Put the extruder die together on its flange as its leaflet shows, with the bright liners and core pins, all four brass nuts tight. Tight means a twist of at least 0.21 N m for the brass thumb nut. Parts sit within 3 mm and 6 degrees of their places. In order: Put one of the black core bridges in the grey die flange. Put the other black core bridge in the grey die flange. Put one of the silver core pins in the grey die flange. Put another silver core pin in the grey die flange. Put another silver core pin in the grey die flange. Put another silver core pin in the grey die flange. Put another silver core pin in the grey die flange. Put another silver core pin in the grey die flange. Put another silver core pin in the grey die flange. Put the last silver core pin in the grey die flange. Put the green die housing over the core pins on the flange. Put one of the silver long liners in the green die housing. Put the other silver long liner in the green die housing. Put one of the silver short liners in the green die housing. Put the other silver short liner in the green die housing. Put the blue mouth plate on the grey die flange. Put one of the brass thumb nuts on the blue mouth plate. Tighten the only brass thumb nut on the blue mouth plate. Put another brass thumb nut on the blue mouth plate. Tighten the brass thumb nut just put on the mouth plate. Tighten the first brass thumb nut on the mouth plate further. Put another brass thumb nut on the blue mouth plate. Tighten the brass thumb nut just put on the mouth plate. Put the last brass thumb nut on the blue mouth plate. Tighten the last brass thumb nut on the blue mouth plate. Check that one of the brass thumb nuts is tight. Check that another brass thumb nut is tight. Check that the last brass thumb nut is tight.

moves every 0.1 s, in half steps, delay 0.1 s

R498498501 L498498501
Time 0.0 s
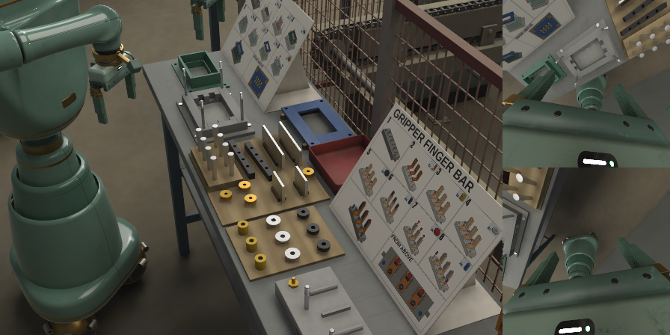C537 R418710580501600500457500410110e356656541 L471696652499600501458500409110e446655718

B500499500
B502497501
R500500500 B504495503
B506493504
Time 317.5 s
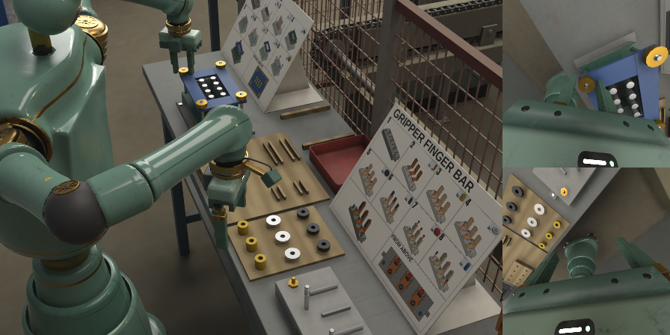C537 R488710476500600500474500403110e435659427 L447737668500600500595500468037e376672681

L500498500502594499500
L497500499502616499500e498524501
L498500501502618499500
L498500501502616499500e500522500
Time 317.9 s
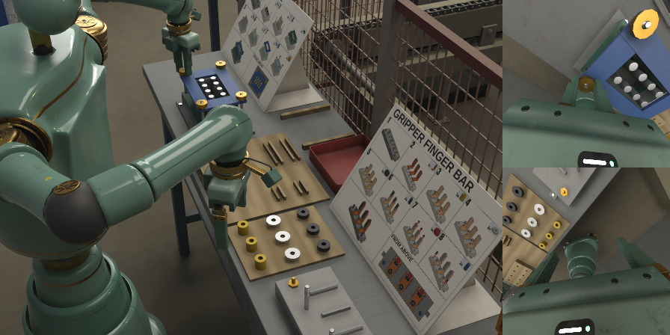C537 R488710476500600500474500403110e435659427 L447737668500600500565500424027e376676682

L498500501502616499504
L498500501502616499500e496526500
L496500501502616499500
L496500501502616499500e497524499
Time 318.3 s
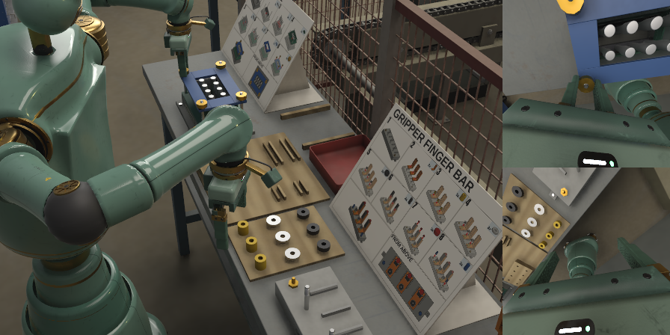C537 R488710476500600500474500403110e435659427 L447737668500600500486500401027e376680682

L496500501502616499500
L497500503502616499500e497526499
L499500503502616499500
L499500503501614497500e499524498
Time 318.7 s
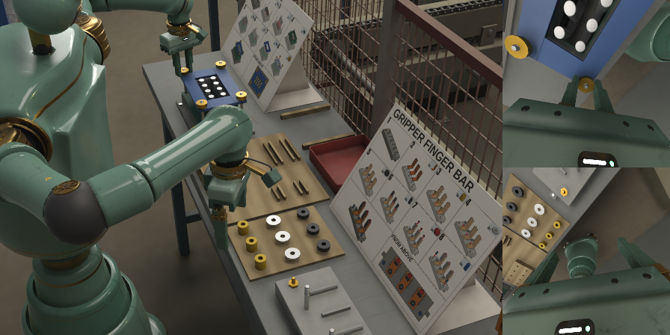C537 R488710476500600500474500403110e435659427 L447737668499600499416499446027e376685681

L499500503503614497500
L499500503503616497500e498530494
L499500503503616497500
L499500503501616497500e500528496
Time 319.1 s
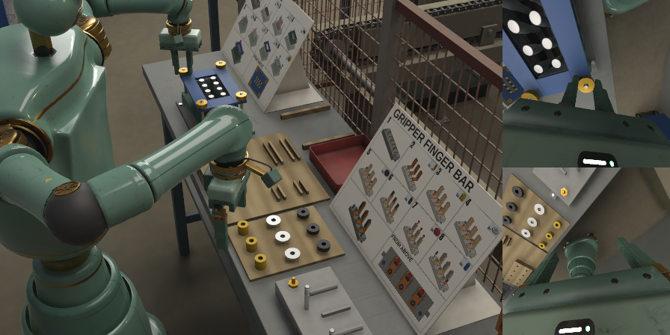C537 R488710476500600500474500403110e435659427 L447737668499600500404499527027e376690681

L499500503501616497500
L501500502501616497500e504532494
L501500502501614497500
L501500502501616497500e503538492
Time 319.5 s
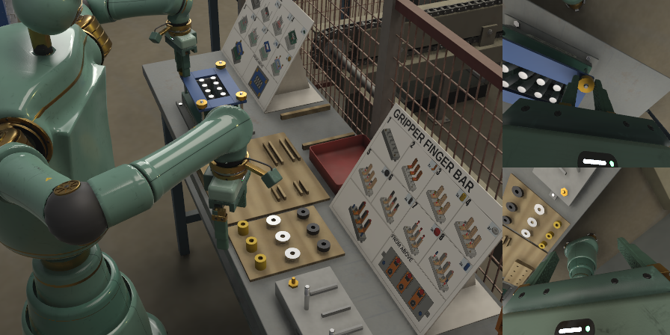C537 R488711476500600500474500403110e435659427 L447737668499600500448500585027e377695680

L501500502501600497514
L501500502499522498510
L500500500499436498500e494486502
L500498500500392500500e493478505
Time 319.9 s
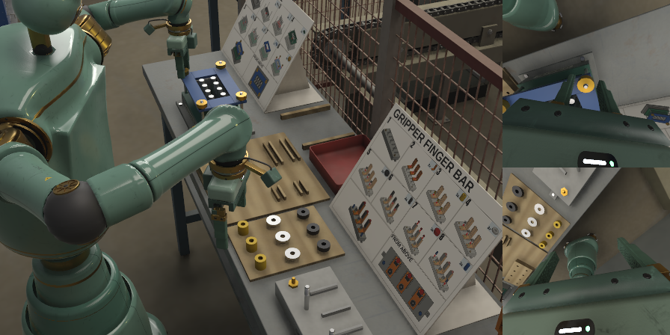C537 R488710476500600500474500403110e435659427 L447737668499600500513500599037e378699679

L500498500500382500500
L500498500500384500500e493474505
L499500498498386501500
L500498500498386501500e495474504
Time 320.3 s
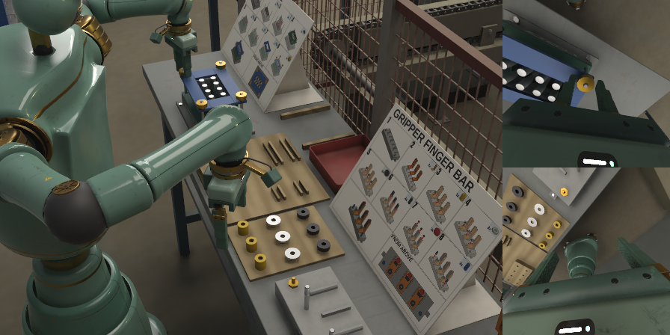C537 R488710476500600500474500403110e435659427 L447737668500600500437500577037e377694680

L500500500498384501500
L498500501498384501500e499476503
L498500501500386500500e499484503
L500498500500384500500
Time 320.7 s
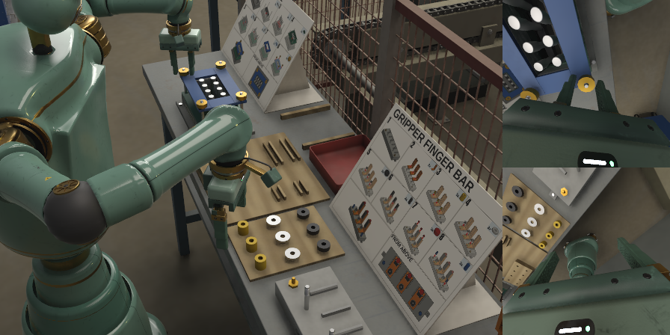C537 R488710476500600500474500403110e435659427 L447738668500600500400500504037e376688681

L499498498498384501500e501474502
L499498498498384501500
L500498500498384501500e503478501
L498500501498384501500e500484500
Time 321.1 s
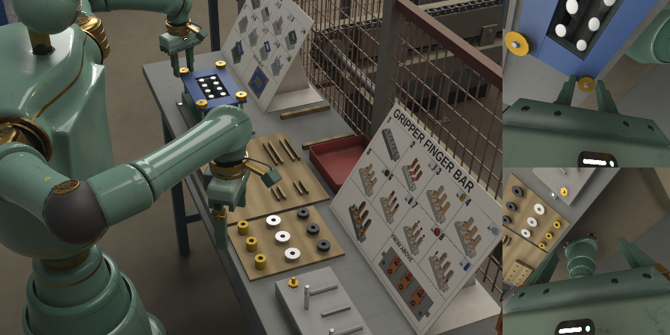C537 R488710476500600500474500403110e435659427 L447737668500600500431500428037e376683681

L498500501498384501500
L498500501498386501500e500480500
L500498500498386501500
L500498500498386501500e500482500
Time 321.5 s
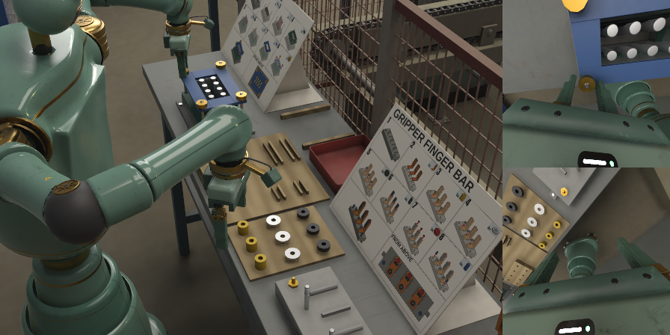C537 R488710476500600500474500403110e435659427 L447737668500600500509500400037e376679682

L500500500498386501500
L500500500498384501500e502482499
L498498501498392501500
L497498499500432500500
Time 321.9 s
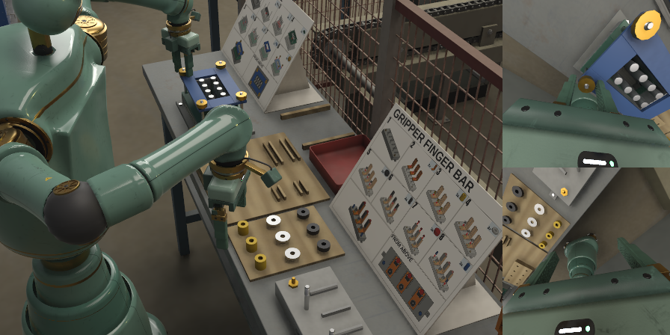C537 R488710476500600500474500403110e435659427 L447737668500600500581500441037e376674681

L499500498500474500500
L500500500
hold
L498498501500508500483e500510500
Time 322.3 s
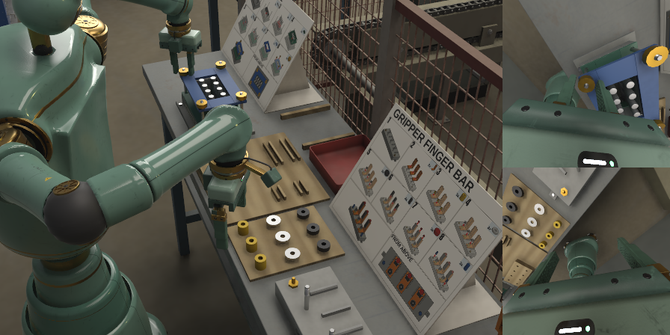C537 R488710476500600500474500403110e435659427 L447737668500600500595500468037e376672681

L499500498500548500500e496516501
L498500501502590499500
L498500501502612499500e498520501
L498500501502618499500
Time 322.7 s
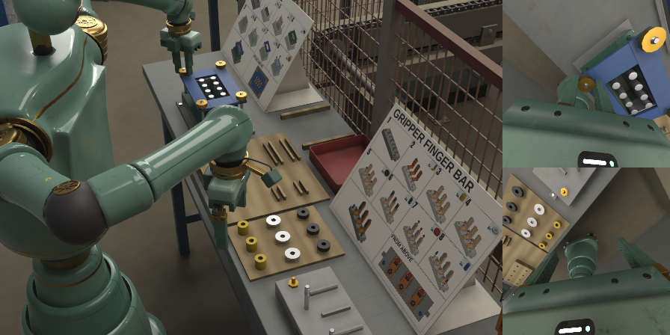C537 R488710476500600500474500403110e435659427 L447737668500600500580500440028e376675681

L498500501502618499500e498522501
L498500501502616499500
L498500501502614499500e500520500
L498500501502614499500e502526499
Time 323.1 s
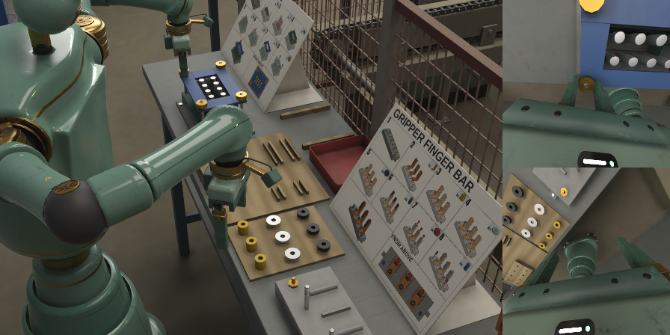C537 R488710476500600500474500403110e435659427 L447737668500600500516500401028e376679682

L498500501502614499500
L498500501502616499500e502522499
L499500503502614499500
L499500503501614497500e495526498
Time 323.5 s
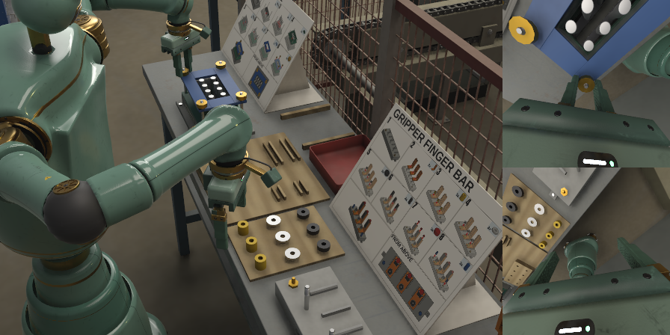C537 R488710476500600500474500403110e435659427 L447737668499600500429499429028e376684682

L499500503501616497500
Re500500500 L499500503501612497500e499526496
L499500503501590497500
L499500503501566497500
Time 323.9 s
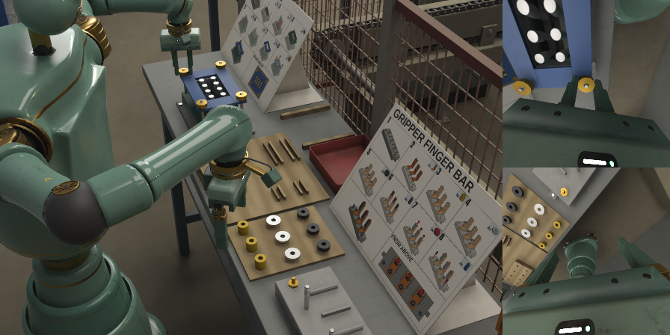C537 R488710476500600500474500403110e435659427 L447737668499600499400499504028e376688681

L499500503501552497500e497514497
L499500503502550499500
L499500503502550499500
L501500502502550499500e499518498
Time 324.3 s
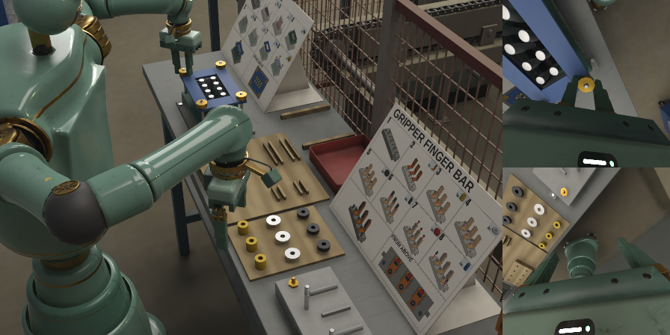C537 R488710476500600500474500403110e435659427 L447737668500600500409500542028e376691681

L501500502502550499500
L498500501499548498500
L498500501499550498500
L498500501500550500500e501516497
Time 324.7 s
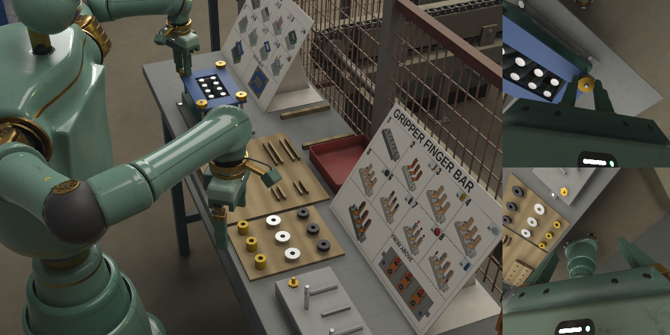C537 R488710476500600500474500403110e435659427 L447737668500600500434500575028e377693680

L500500500500550500500
L500500500500550500500
L500500500501550497500
L500500500500496500500e500500500
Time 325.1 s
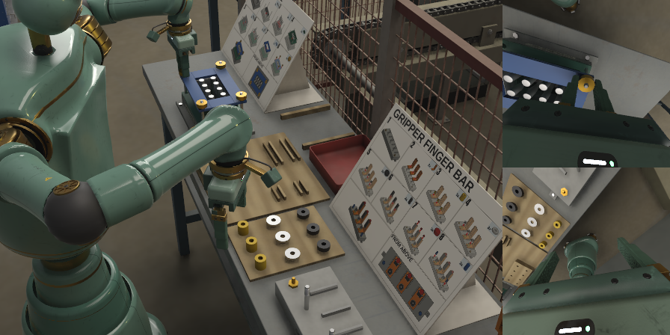C537 R488710476500600500474500403110e435659427 L447737668499600500465500594028e377696680

hold
hold
hold
L498500501500500500504
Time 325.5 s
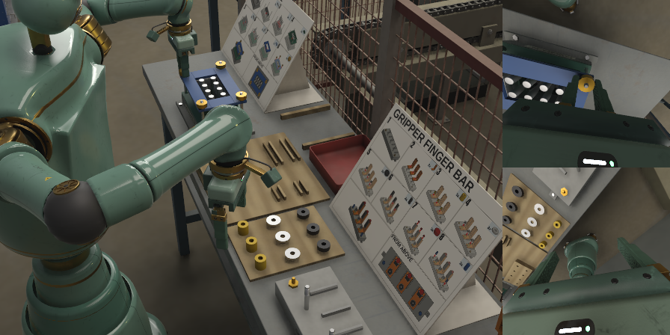C537 R488710476500600500474500403110e435659427 L447737668499600500463500593027e377696680

hold
L500500500500518500500
L500500500500540500500
L500500500500556500500e501518497
L498500501500562500500
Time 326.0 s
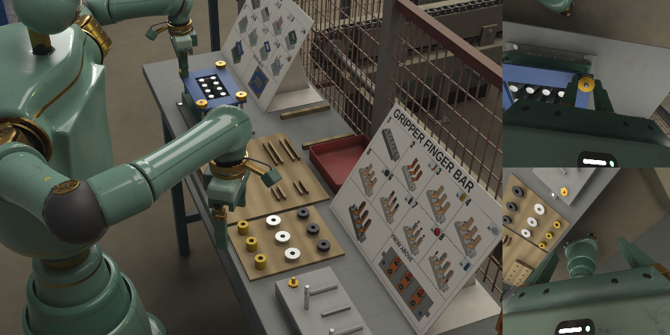C537 R488710476500600500474500403110e435659427 L447737668499600500480500598028e377696680

L498500501499560498490
L498500501499560498500
L500500500500558500500e503520497
L500498500500558500514
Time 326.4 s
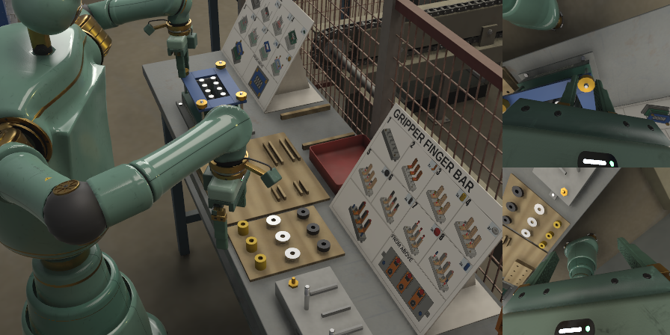C537 R488710476500600500474500403110e435659427 L447737668499600500523500597029e378699679

L500498500500540500508
hold
L499486498
L500470496500498500500
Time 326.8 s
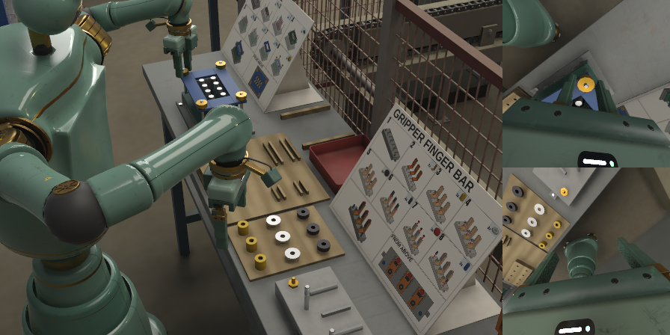C537 R488710476500600500474500403110e435659427 L447737668499600500545501590037e379702679

L509460473500480500500
L518460441500460500505e535454518
L525474417500444500500e552454518
L531488404498436501500e569456516
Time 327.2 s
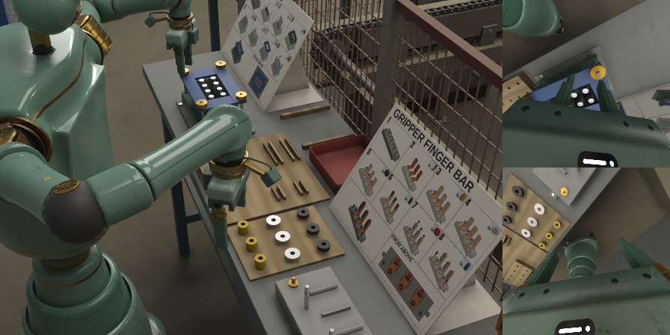C537 R488710476500600500474500403110e435659427 L450729660500600500527500596042e382694682

L533498399498432501500
L533500399498432501500
L533500399497432499500
L532500401499434498500
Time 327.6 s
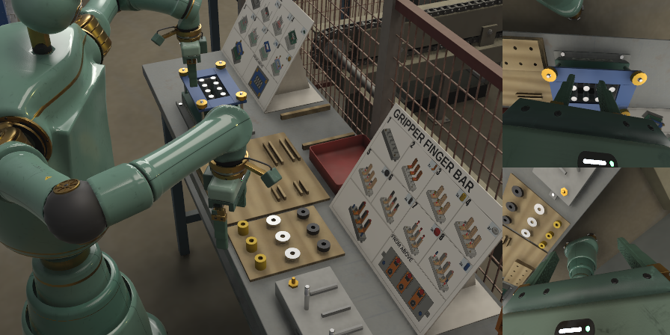C537 R488710476500600500474500403110e435658427 L457729642499600500484500599042e399684684

L525506421500446500500
L517514446498462501500
L509514473497480499500
L503510490
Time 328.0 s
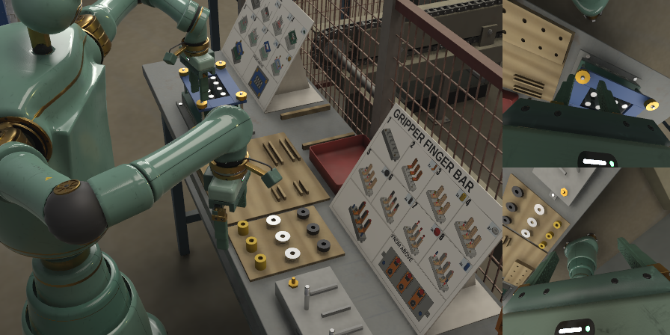C537 R488710476500600500474500403110e435658427 L463731624499600501446499584042e418676682

hold
hold
hold
L504512500
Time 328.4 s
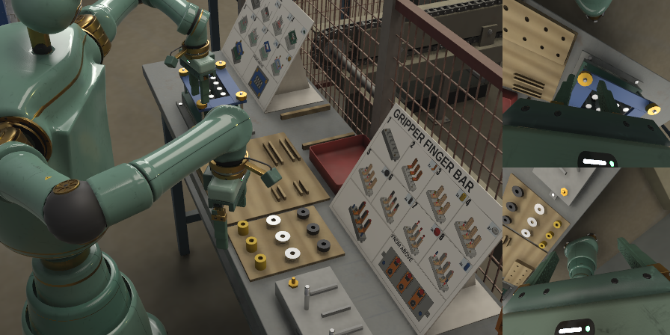C537 R488710476500600500474500403110e435658427 L463732624500600500445500584042e419676682

L504524500
L503526501
L500518500500500500478
L500510500
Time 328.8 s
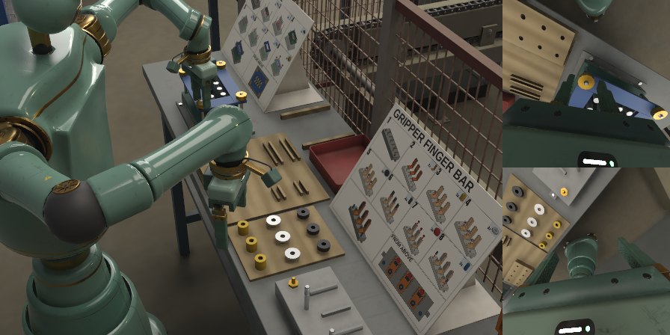C537 R488710476500600500474500403110e435658427 L463736624500600500445500584042e420677681

hold
hold
L500502500500504500500
L500502500500528500500
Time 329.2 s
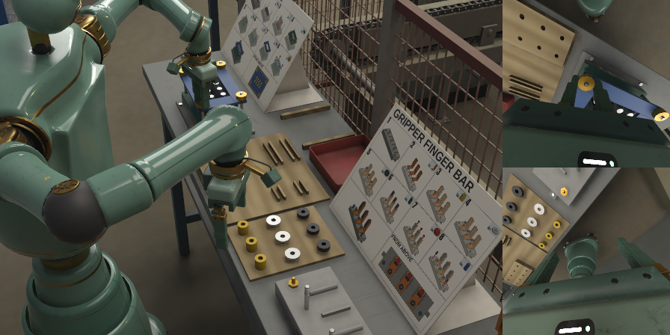C537 R488710476500600500474500403110e435658427 L463737624500600500445500584029e420677681

L500502500499558498500
L500502500499584498500
L500502500501600497500
L498502501502608499500
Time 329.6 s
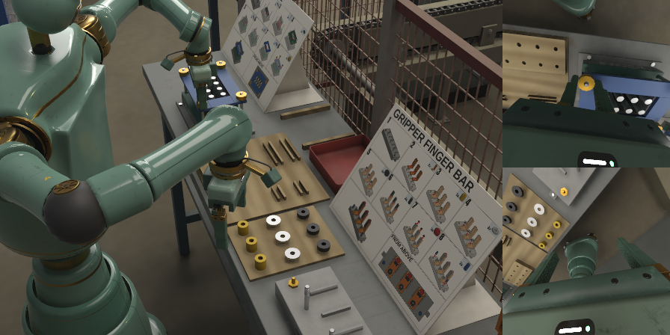C537 R488710476500600500474500403110e435658427 L464737624500600500487500599030e420677681

L498500501500606500500
L499500503500606500500
L499500503499604498500
L501500502499586498500
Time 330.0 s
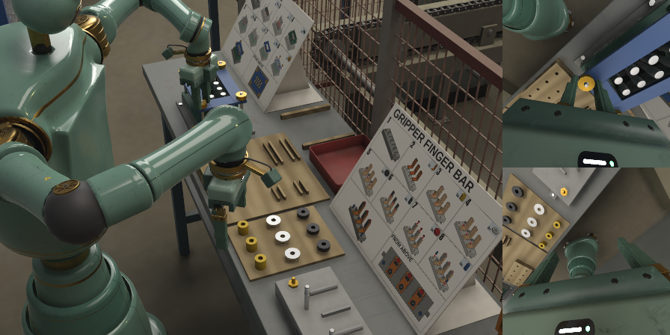C537 R488710476500600500474500403110e435658427 L463737623500600500560500580030e420678681

L501500502500562500507
L501500502500534500500
hold
hold
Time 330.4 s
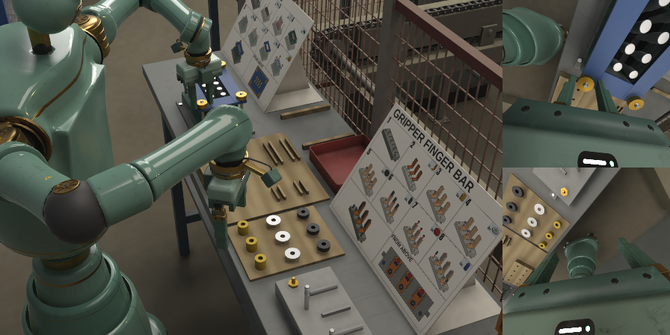C537 R488710476500600500474500403110e435658427 L464737624500600500586500552037e420678681

L498494501
L498480501
L500464504500492500500
L504464526500462500500
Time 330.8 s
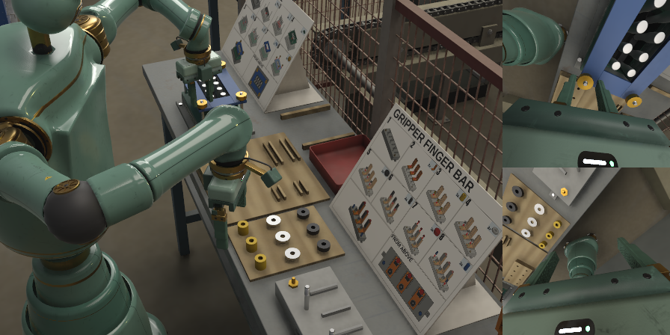C537 R488710476500600500474500403110e435658427 L463735624500600499585500552037e419678682

L512472551500430500505
L513484566501412502500
L514490568501408502500
L514494568500408500500e464514506
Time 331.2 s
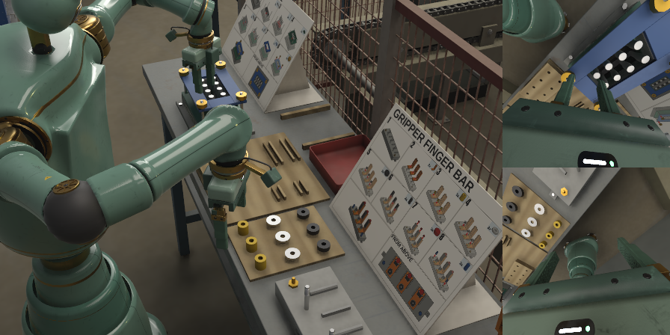C537 R488710476500600500474500403110e435658427 L466729635500600500549500587042e413678683

L514496568500408500500e467516502
L515498570500406500500e473512502
Re502500499 L514498568500408500500e479508502
L514500568500408500500e480506499
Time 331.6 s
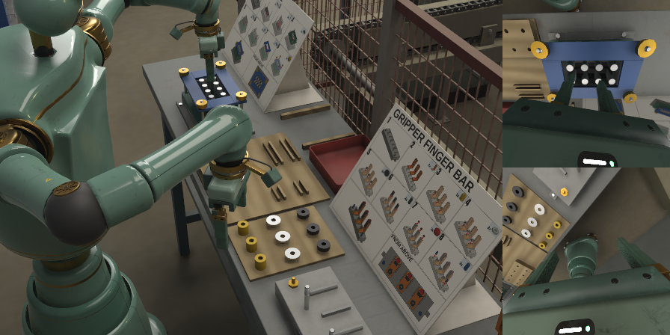C537 R488710476500600500474500403110e435659427 L469729649500600499482501598042e406681684

L514500568500406500500e487504499
L514502568501406502500e489504500
L514502568501408502500
L516502567500408500500
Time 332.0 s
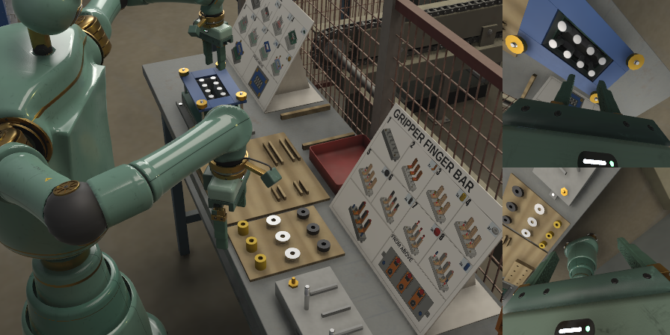C537 R488710476500600500474500403110e435659427 L471729664500600499424500565042e402682684

L513504566500412500500
L510508552500430500500
L508512536500450500500
L505510517502474499500
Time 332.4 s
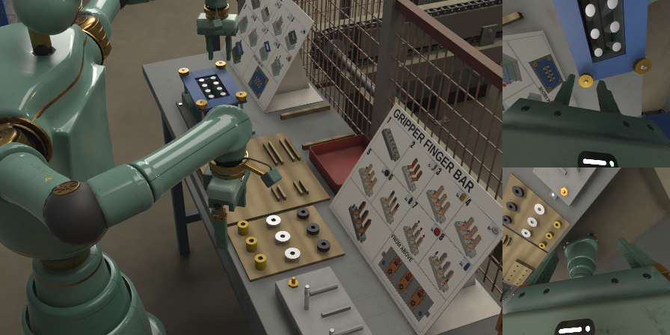C537 R488710476500600500474500403110e435659427 L474731676500600499401500512042e402681684

hold
L499502498
hold
L498500501
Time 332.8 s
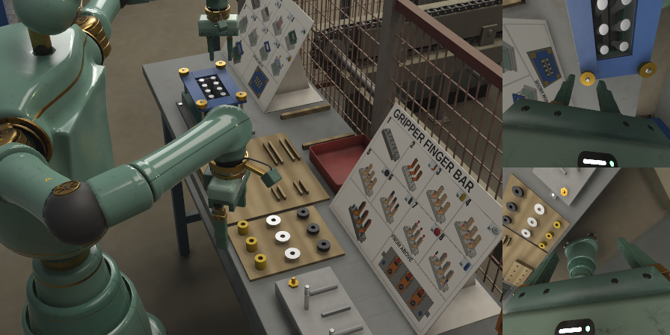C537 R488710476500600500474500403110e435659427 L474732677500600500400500505042e402681684

hold
L498500501
L497510499
L496522500
L497524499
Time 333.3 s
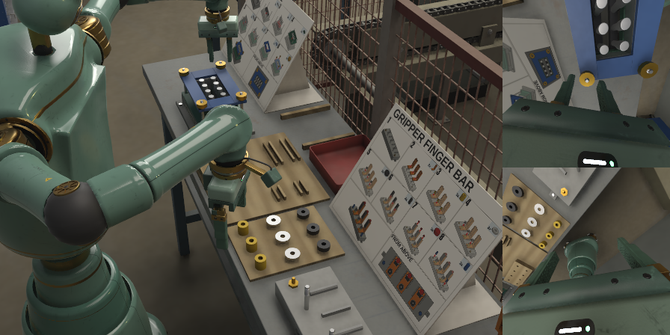C537 R488710476500600500474500403110e435659427 L474734677500600500400500505042e402681685

L498520501500500500478
L498512501
L500504500
hold
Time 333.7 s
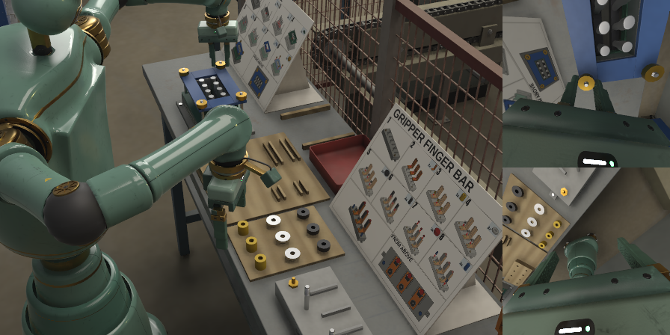C537 R488710476500600500474500403110e435659427 L474737678500600500400500505029e401682685

L500504500500504500500
L500504500500528500500
L500504500500560500500
L500504500502584499500e497506499
L500502500502598499500
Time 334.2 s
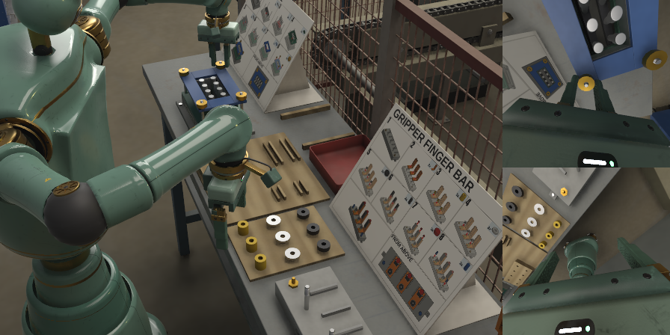C537 R488710476500600500474500403110e435659427 L474737677500600500405500532029e401682685

L500502500501606497500
L500500500499608498500
L497500499499610498500
Re502500499 L498500501501602497500e496508500
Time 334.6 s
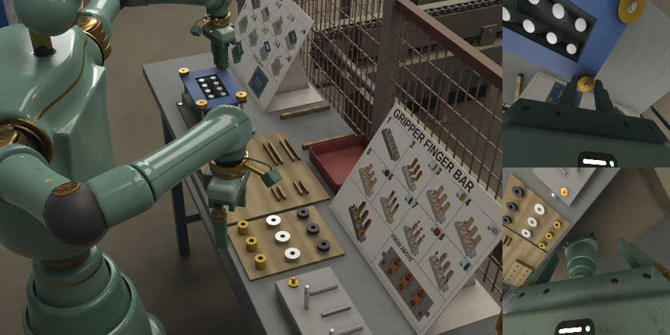C537 R488710476500600500474500403110e435659427 L474737677499600500453500588029e402682684

L500500500501584497500
L500500500499564498515
L498500501500536500508
L498496501500514500500
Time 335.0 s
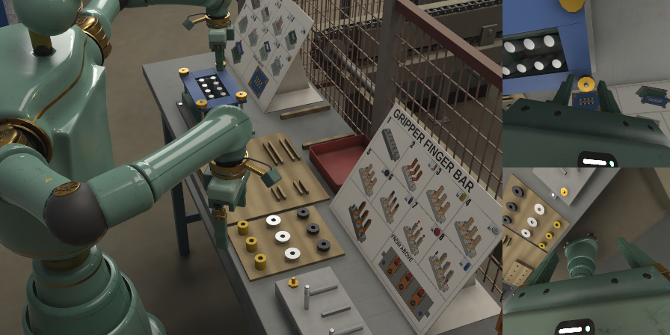C537 R488710476500600500474500403110e435659427 L474737677500600500506500600042e401683684

L499482498
L502468493500494500500
L508460471500470500500
L517462446498444501505
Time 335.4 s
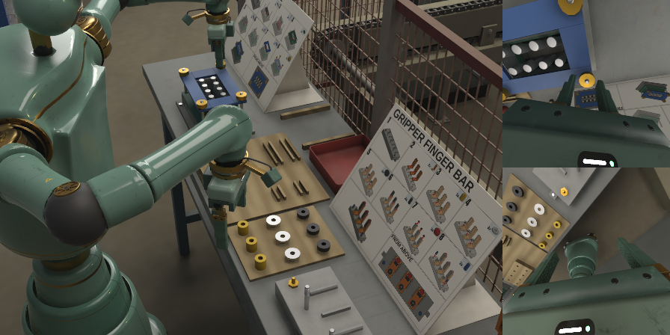C537 R488710476500600500474500403110e435659427 L474734677500600500507500600037e402683684

L524476430498428501500
L526492423498420501500
L526498419498416501500
L526500419498414501500
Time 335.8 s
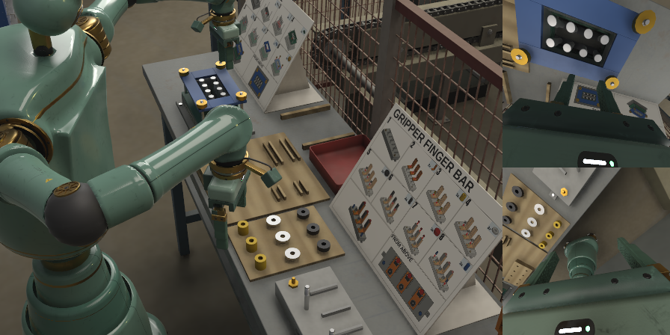C537 R488710476500600500474500403110e435659427 L479729661500600500453500588042e409680684

L526498419498416501500e555478487
Re496494501 L524498420498416501500e558474484
L524500420498416501500e559476481
L524504426498422501500e558480479
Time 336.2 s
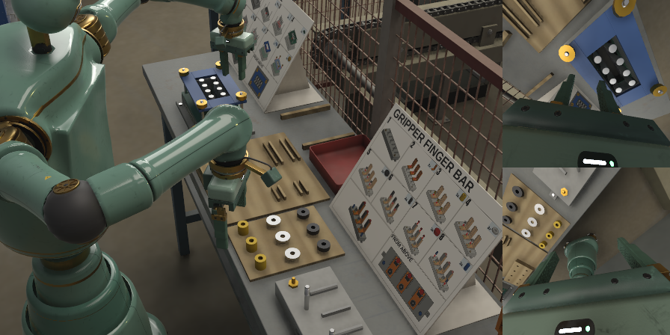C537 R488710476500600500474500403110e435658427 L485729644500600500410500544042e421676681

L520508443498440501500
L511512463500460500500
L503512481500478500500
L500508496
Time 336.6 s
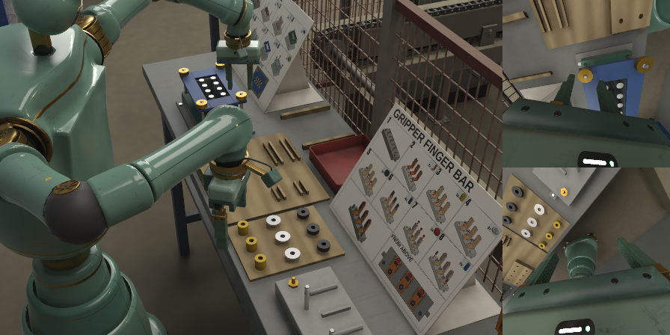C537 R488710476500600500474500403110e435659427 L489731633500600500400500506042e431672677

hold
hold
hold
L500512500
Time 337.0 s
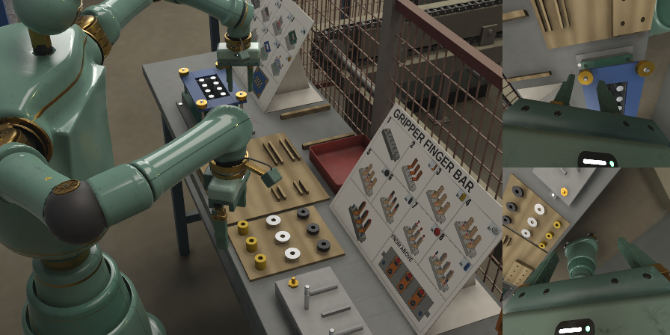C537 R488710476500600500474500403110e435659427 L489732633500600500400500505042e431673677

L502524499
L502526499
L500520500499502498478
L498510501499510498500
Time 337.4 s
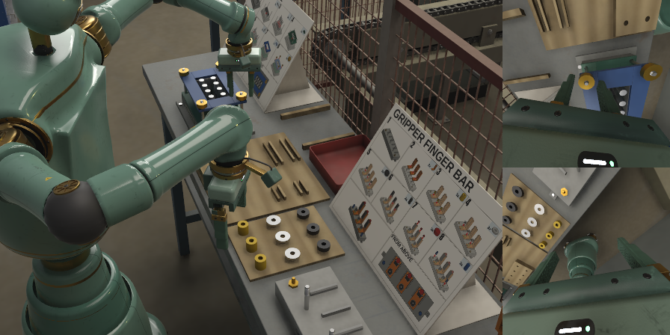C537 R488710476500600500474500403110e435659427 L490736633500600500400500505037e432674677

L498504501500516500500
L498504501501520502500
L498504501500522500500
L498504501500522500500
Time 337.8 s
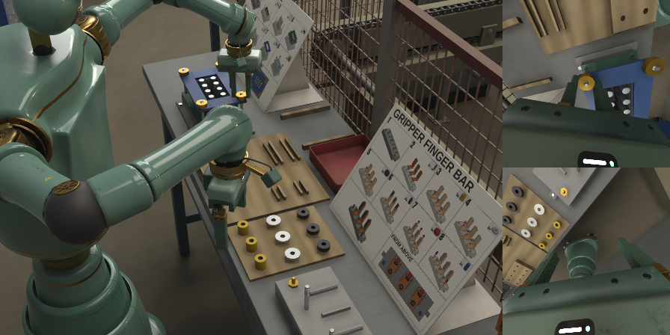C537 R488710476500600500474500403110e435659427 L490737633500600500401500517028e432674677

L498502501500522500500
L498502501500522500500
L498502501500522500500
L498502501500524500500
